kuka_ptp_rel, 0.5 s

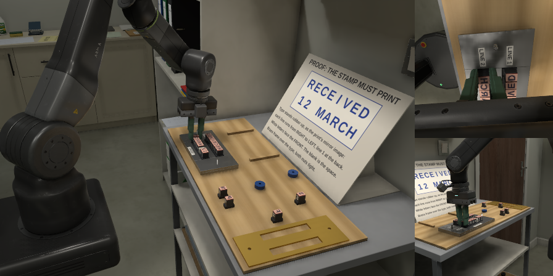R joints -32 42 92 3 50 -55, 480 196 47, -8 1 -100, 99 -10 -8, 17. Torso joints 485. Base. Camera 108 -727 554, 36 81 -46, 91 -41 0

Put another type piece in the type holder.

PTP_REL {A1 -1.32, A2 -0.81, A3 2.89, A4 -2.88, A5 -4.84, A6 3.30}
GRIP(12.3)
